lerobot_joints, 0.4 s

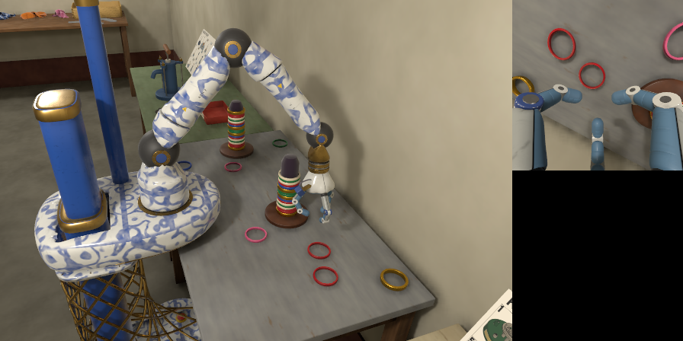R joints 2 33 -19 109 2 37 -108, 478 -170 111, -1 -16 -99, 3 99 -16, 46, tips 0 -33 134, 26 15 133, -26 15 132. Torso joints 557. Base. Camera -9 -991 837, 29 80 -52, 95 -33 2
{"j1.pos": 1.6, "j2.pos": 32.8, "j3.pos": -19.4, "j4.pos": 109.2, "j5.pos": 2.1, "j6.pos": 37.1, "j7.pos": -107.9, "grip.pos": 33, "thumb_x.pos": 0.0, "thumb_y.pos": -32.8, "thumb_z.pos": 134.4, "index_x.pos": 26.2, "index_y.pos": 15.1, "index_z.pos": 132.7, "middle_x.pos": -26.4, "middle_y.pos": 15.2, "middle_z.pos": 131.8, "t1.pos": 557.4, "forward.pos": 0.0, "left.pos": 0.0, "turn_left.pos": 0.0}

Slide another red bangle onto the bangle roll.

{"j1.pos": 4.2, "j2.pos": 41.7, "j3.pos": -18.1, "j4.pos": 108.6, "j5.pos": 5.2, "j6.pos": 28.5, "j7.pos": -110.6, "grip.pos": 33, "thumb_x.pos": 0.0, "thumb_y.pos": -32.2, "thumb_z.pos": 133.2, "index_x.pos": 27.3, "index_y.pos": 15.6, "index_z.pos": 132.8, "middle_x.pos": -26.6, "middle_y.pos": 15.4, "middle_z.pos": 133.0, "t1.pos": 557.5, "forward.pos": 0.0, "left.pos": 0.0, "turn_left.pos": 0.0}
